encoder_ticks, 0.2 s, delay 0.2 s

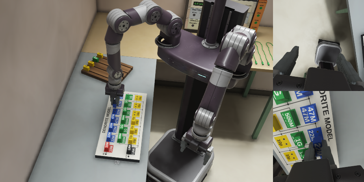R joints 22 54 26 103 0 -2 -51, 352 -304 89, -1 0 -100, 47 -88 -1, 18. L joints 7 40 19 84 0 36 -7, 504 242 248, 0 0 -100, 0 -100 0, 94. Torso joints 833. Base. Camera 1270 464 1270, -61 -42 -67, -60 80 4
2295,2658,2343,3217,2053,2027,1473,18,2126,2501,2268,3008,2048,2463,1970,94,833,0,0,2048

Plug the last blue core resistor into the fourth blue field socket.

2284,2702,2344,3177,2075,2023,1435,0,2127,2501,2268,3009,2048,2463,1969,94,833,0,0,2048
